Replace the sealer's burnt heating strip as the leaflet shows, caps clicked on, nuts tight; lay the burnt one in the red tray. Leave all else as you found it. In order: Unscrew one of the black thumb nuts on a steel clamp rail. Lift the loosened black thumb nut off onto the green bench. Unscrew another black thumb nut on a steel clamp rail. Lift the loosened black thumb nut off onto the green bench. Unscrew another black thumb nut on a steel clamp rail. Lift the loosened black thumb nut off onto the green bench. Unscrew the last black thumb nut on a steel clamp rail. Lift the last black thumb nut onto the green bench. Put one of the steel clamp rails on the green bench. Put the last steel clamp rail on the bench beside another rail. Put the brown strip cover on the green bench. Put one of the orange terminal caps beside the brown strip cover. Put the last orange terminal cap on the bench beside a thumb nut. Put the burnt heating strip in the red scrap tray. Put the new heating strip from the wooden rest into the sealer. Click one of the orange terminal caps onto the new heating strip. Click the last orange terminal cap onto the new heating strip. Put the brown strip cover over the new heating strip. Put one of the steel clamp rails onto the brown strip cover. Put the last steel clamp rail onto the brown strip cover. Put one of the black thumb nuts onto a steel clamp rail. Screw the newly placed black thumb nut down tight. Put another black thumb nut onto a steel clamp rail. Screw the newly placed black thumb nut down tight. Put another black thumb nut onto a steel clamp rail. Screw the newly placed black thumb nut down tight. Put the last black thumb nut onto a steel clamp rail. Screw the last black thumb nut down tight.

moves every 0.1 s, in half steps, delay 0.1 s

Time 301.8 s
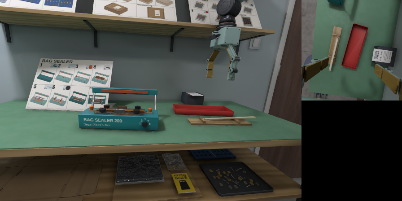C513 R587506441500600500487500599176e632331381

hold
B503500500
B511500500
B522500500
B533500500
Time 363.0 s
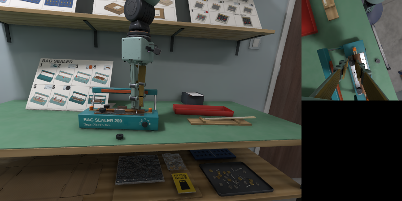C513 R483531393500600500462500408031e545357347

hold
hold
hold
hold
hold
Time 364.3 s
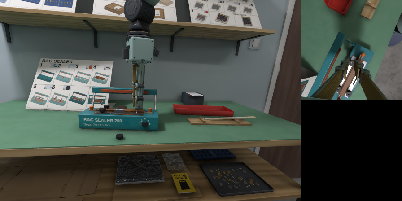C513 R483531393500600500540500408022e545357347

R500500500500422500500
R500500500500422500500
R500500500500420500500
R500500500502420501500
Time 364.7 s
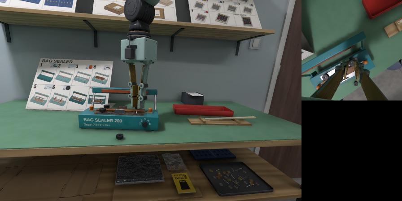C513 R483531393500600500585500447022e545357347

R500500500502420501500
R500500500500420500500
R500500500500420500500
R500500500500422500500
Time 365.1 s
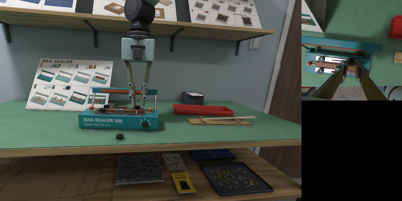C513 R483531393500600500600500505022e545356347

R500500500500420500500
R500500500500420500500
R500500500502420501500
R500500500502422501500
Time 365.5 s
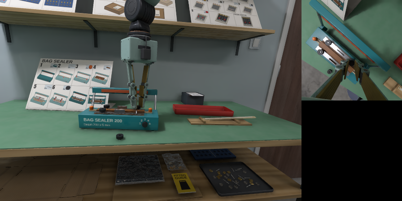C513 R484531393500600500579500561022e545356347

R500500500500422500500
R500500500501420498500
R500500500501420498500
R500500500500420500500
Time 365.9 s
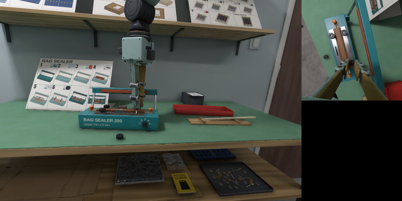C513 R484531393500600500530500595022e545356347

R500500500500422500500
R500500500502422501500
R500500500500420500500
R500500500500420500500
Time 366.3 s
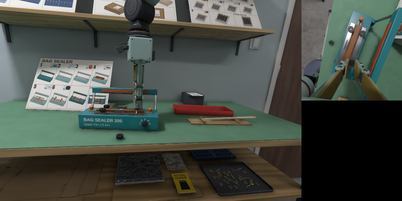C513 R484530393500600500471500596022e545356347

R500500500500420500500
R500500500502420501500
R500500500500422500500
R500500500500428500500
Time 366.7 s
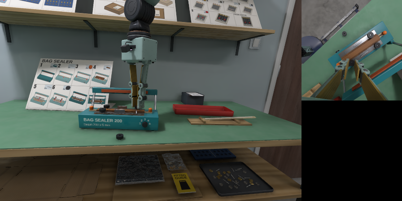C513 R484530393500600500422500562022e545356347

R500500500500454500500
hold
R501500498500498500500
hold
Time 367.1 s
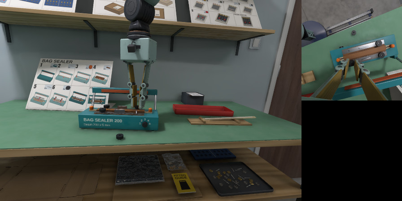C513 R483530393500600500408500538022e545357347

hold
R500500500500500500510
R500500500500500500508
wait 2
R500500500500506500500
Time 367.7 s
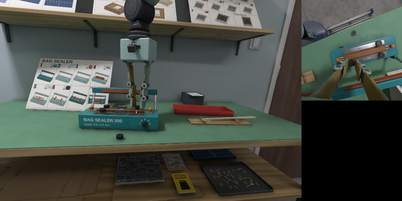C513 R483530393500600500407500538031e545356347

R500500500500534500500
R500500500500564500500
R500500500500578500500
R500500500500580500500
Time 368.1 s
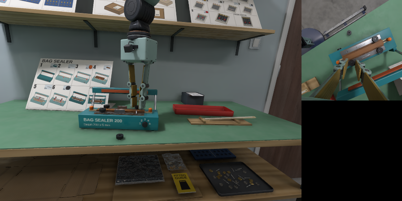C513 R484530393500600500420500560031e545356347

R500500500500580500500
R500500500500578500500
R500500500500578500500
R500500500500580500500
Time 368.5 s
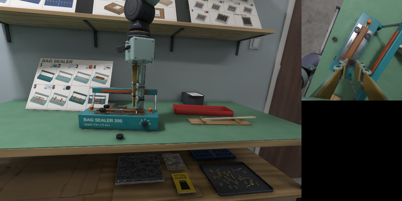C513 R484530393500600500468500595031e545356347

R500500500500580500500
R500500500500580500500
R500500500500578500500
R500500500500578500500
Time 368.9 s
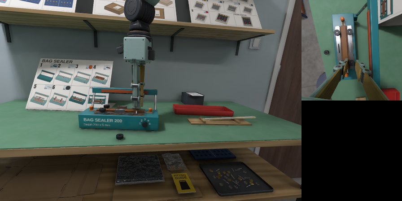C513 R484530393500600500528500596031e545356347

R498500499500580500500
R498500499500580500500
R500500500500580500500
R502500501500580500500
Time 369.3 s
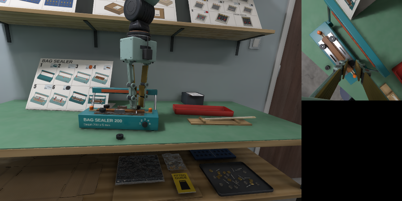C513 R483530393500600500577500564031e545356347

R500500500499578502500
R500500500499578502500
R500500500500580500500
R500500500500580500500
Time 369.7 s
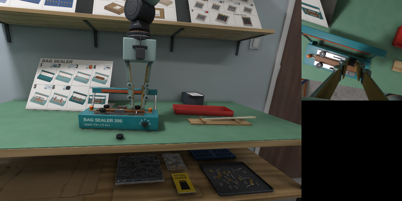C513 R483530393499600500600501509031e546356347

R500500500500578500500
R500500500500578500500
R500500500500580500500
R500500500500580500500
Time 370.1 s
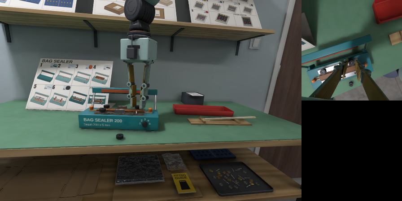C513 R483530393500600500587500451031e545356347

R500500500500578500500
R500500500500578500500
R500500500499580502500
R500500500499580502500
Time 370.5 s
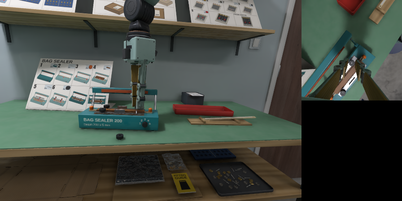C513 R483531393500600500543500410031e545356347

R500500500500580500500
R500500500500578500500
R500500500500576500500
R500500500500552500500
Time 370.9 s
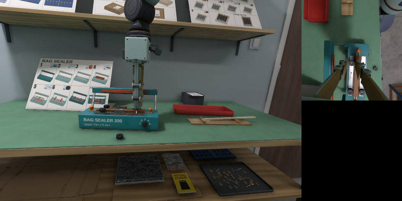C513 R483530393500600500484500401031e545356347

R498500499500520500500
R500500500
hold
hold
hold
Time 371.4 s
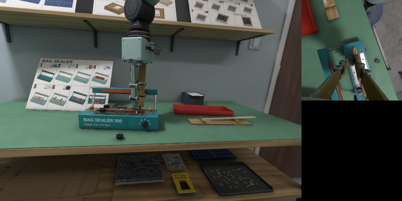C513 R483531393500600500462500408031e545356347

R500500500500500500487
hold
hold
hold
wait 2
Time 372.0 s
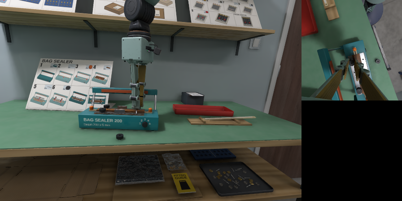C513 R484531393500600501462500408023e545356347

R500500500500488500493
R500500500500456500504
R500500500500430500500
R500500500500422500500
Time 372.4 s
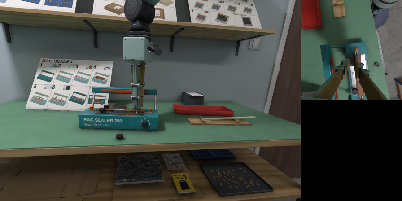C513 R484530393500600500483500401022e545356347

R500500500500422500500
R500500500500420500500
R500500500500420500500
R500500500500422500500
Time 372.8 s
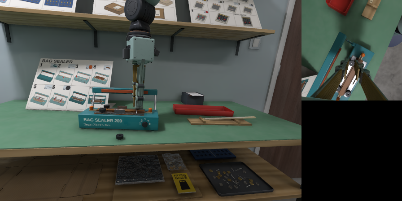C513 R484530393499600500542500409022e546356347

R500500500500422500500
R500500500500420500500
R500500500500420500500
R500500500500420500500
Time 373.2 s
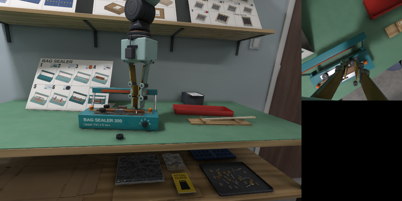C513 R484530393499600500586500449022e546356347

R500500500502420501500
R500500500502420501500
R500500500501422498500
R500500500501422498500
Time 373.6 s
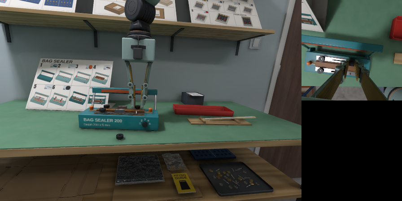C513 R483530393499600500600501507022e546356347

R500500500500420500500
R500500500500420500500
R500500500500420500500
R501500498500420500500
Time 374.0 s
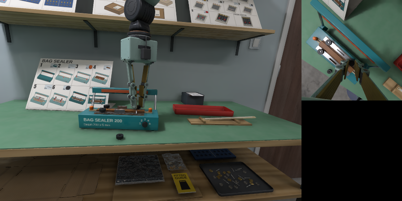C513 R483530393500600500578500562022e545356347

R500500500502422501500
R500500500502422501500
R500500500500420500500
R500500500501420498500
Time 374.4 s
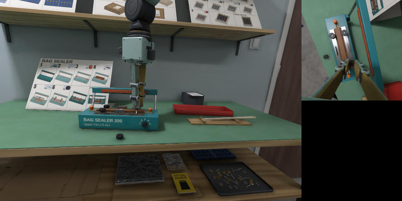C513 R483530393499600500529500596022e546356347

R500500500501420498500
R500500500500420500500
R500500500499422502500
R500498500500422500500
